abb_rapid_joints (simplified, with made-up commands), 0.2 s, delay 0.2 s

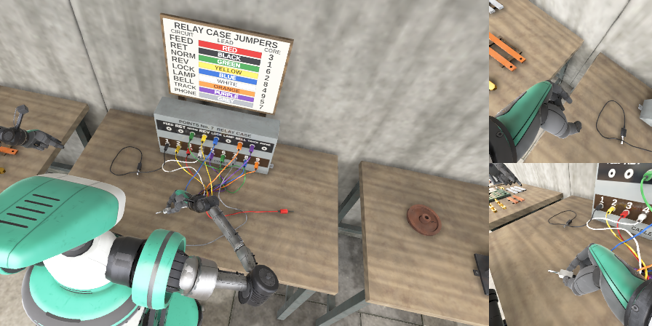R joints 15 63 -33 126 81 -47 24, 344 -90 913, -35 53 -77, 88 47 -8, 1, tips 15 36 123, 16 59 125, 6 45 63, -10 42 56, -22 42 51. L joints -1 56 24 112 68 -82 78, 465 393 1022, 24 -70 -68, -58 -66 48, 27, tips 15 -17 125, 16 -76 125, 6 -43 74, -10 -40 66, -21 -39 60. Torso joints 297. Base. Camera -199 -377 2055, 60 3 -80, 18 -98 11
T_ROB_R: MoveAbsJ [14.8,63.0,-33.2,126.2,81.1,-47.1,24.1], v10, fine, tool0;
T_ROB_R: g_MoveTo 1.4;
T_ROB_R: Set_thumb [15.0,35.5,123.5];
T_ROB_R: Set_index [15.8,58.8,124.9];
T_ROB_R: Set_middle [6.4,45.0,62.8];
T_ROB_R: Set_ring [-10.2,42.4,56.1];
T_ROB_R: Set_little [-21.8,41.8,50.9];
T_ROB_L: MoveAbsJ [-1.4,56.4,24.0,111.6,68.1,-81.9,77.9], v10, fine, tool0;
T_ROB_L: g_MoveTo 27.2;
T_ROB_L: Set_thumb [15.3,-17.3,124.7];
T_ROB_L: Set_index [15.6,-75.9,124.9];
T_ROB_L: Set_middle [6.2,-43.3,73.8];
T_ROB_L: Set_ring [-9.5,-40.4,66.0];
T_ROB_L: Set_little [-21.4,-39.3,59.5];
Set_torso [296.8];
Set_base [0.0,0.0,0.0];

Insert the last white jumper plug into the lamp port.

T_ROB_R: MoveAbsJ [20.2,59.2,-34.3,130.5,66.0,-57.1,55.4], v150, fine, tool0;
T_ROB_R: g_MoveTo 0.0;
T_ROB_R: Set_thumb [19.1,64.8,109.4];
T_ROB_R: Set_index [22.1,28.0,108.8];
T_ROB_R: Set_middle [6.3,44.8,63.2];
T_ROB_R: Set_ring [-10.2,42.8,55.7];
T_ROB_R: Set_little [-21.2,41.2,51.1];
T_ROB_L: g_MoveTo 27.3;
T_ROB_L: Set_thumb [15.5,-17.0,124.7];
T_ROB_L: Set_index [15.5,-76.1,124.9];
T_ROB_L: Set_middle [6.2,-43.3,74.0];
T_ROB_L: Set_ring [-9.5,-40.4,65.4];
T_ROB_L: Set_little [-21.2,-39.3,58.8];
Set_base [-0.1,-0.1,0.0];
